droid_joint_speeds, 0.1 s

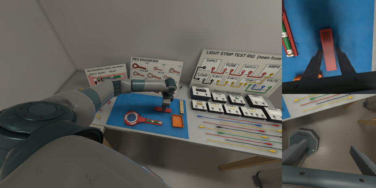R joints -15 124 15 121 -62 72 -145, 449 -427 430, 0 0 -100, 0 -100 0, 128. L joints 51 28 -70 89 -124 89 -12, 600 150 25, 0 0 -100, 92 39 0, 42. Torso joints 898. Base. Head 33 50. Camera 120 41 756, 54 35 -77, 55 -84 0

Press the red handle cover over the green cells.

[0.00, 0.00, 0.00, 0.00, 0.00, 0.00, 0.00, 0.00, -0.01, 0.00, -0.01, -0.02, -0.01, -0.03, -0.01, 0.67, 0.000, 0.000, 0.000, 0.00, 0.00, 0.00]
